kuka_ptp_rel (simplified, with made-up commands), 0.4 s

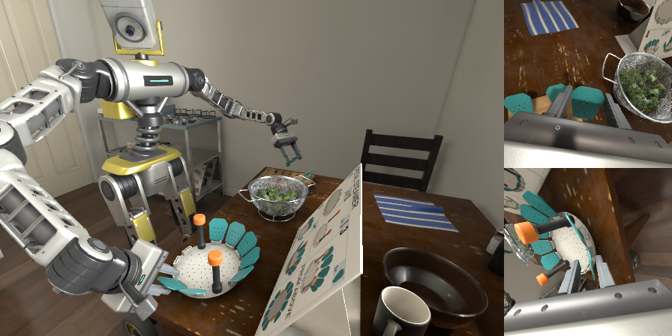R joints 52 56 -76 59 125 -69 -14, 455 -330 71, 0 65 -76, -4 -76 -65, 28. L joints -1 61 -8 103 68 -44 -11, 483 359 153, 65 -29 -70, -39 -92 2, 57. Torso joints 463. Base. Camera 796 -573 484, -46 81 -37, 87 49 1

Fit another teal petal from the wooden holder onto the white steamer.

R: PTP_REL {A1 3.63, A2 4.74, A3 1.47, A4 7.09, A5 -1.43, A6 -2.79, A7 5.90}
L: PTP_REL {A1 7.27, A2 -2.22, A3 -6.06, A4 3.29, A5 5.94, A6 -4.71, A7 -9.41}
L: GRIP(51.8)
